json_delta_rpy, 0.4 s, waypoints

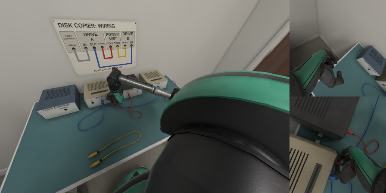R 519 -269 36, 49 47 -73, -39 -63 -67, 1, tips 17 37 106, 19 60 108, 7 45 62, -10 43 55, -22 42 50. L 521 203 181, 16 -75 -64, -74 -52 43, 15, tips 17 -25 106, 17 -68 108, 6 -43 74, -10 -40 66, -21 -39 59. Base. Head -50 40. Camera 102 -65 514, 42 -58 -70, -76 -65 8

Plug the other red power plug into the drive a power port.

{"right": {"position": {"x": -0.3, "y": 0.3, "z": 0.2}, "grip": 0.07, "thumb": {"thumb_x": -0.2, "thumb_y": -4.7, "thumb_z": 0.4}, "index": {"index_x": -1.4, "index_y": 3.1, "index_z": -1.0}, "middle": {"middle_x": 0.0, "middle_y": 0.0, "middle_z": -0.6}, "ring": {"ring_x": -0.1, "ring_y": 0.1, "ring_z": -0.4}, "little": {"little_x": 0.6, "little_y": 0.0, "little_z": 0.0}}, "left": {"position": {"x": -0.2, "y": 0.3, "z": 0.1}, "thumb": {"thumb_x": 0.0, "thumb_y": 0.9, "thumb_z": -0.3}, "index": {"index_x": -0.1, "index_y": 0.3, "index_z": -0.1}, "middle": {"middle_x": 0.0, "middle_y": 0.0, "middle_z": 0.1}, "ring": {"ring_x": -0.1, "ring_y": 0.1, "ring_z": 0.0}, "little": {"little_x": 0.2, "little_y": -0.6, "little_z": 0.2}}, "head": {"pan": 0.1, "tilt": 0.0}}
